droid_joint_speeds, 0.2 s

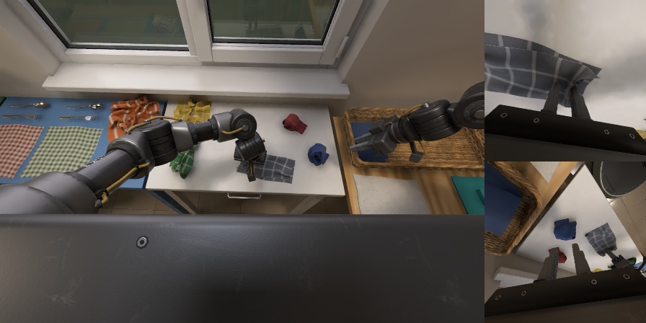R joints 77 73 -98 116 -49 -7 74, 445 -378 979, 24 33 -91, -80 60 0, 28. L joints 52 -1 -83 74 -74 -51 143, 462 -32 819, 24 -4 -97, 18 98 0, 21. Torso joints 864. Base. Head 0 64. Camera 112 0 1539, 43 0 -90, 0 -100 0

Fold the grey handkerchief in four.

[0.00, 0.00, 0.00, -0.01, 0.00, 0.00, 0.00, 0.75, 0.00, 0.06, 0.01, 0.04, 0.06, 0.02, -0.05, 0.64, 0.000, 0.000, 0.000, 0.00, 0.00, 0.00]
